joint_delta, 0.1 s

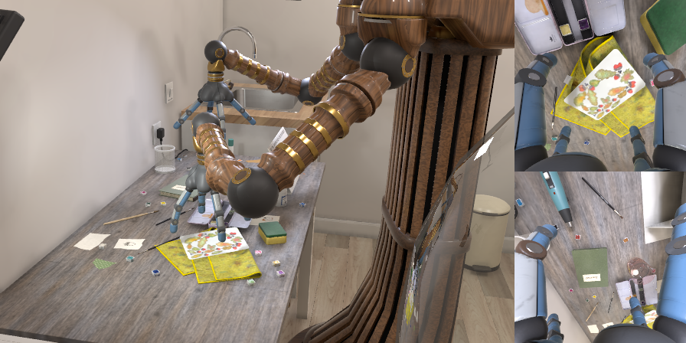R joints 77 57 -75 116 64 -115 -82, 563 -458 215, 0 0 -100, -34 94 0, 195, tips 0 -110 179, 146 0 157, 0 109 179, -146 0 157. L joints 43 57 -98 117 59 -100 96, 515 82 78, -6 2 -100, -93 -38 5, 195, tips 0 110 179, 110 0 179, 0 -110 179, -110 0 179. Torso joints 345. Base. Camera 342 1566 749, 3 -95 -33, -100 -4 3

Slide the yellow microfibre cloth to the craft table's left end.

Rt500500500i499500500m500500500r501500500 L503494491495491507496500 B500500500
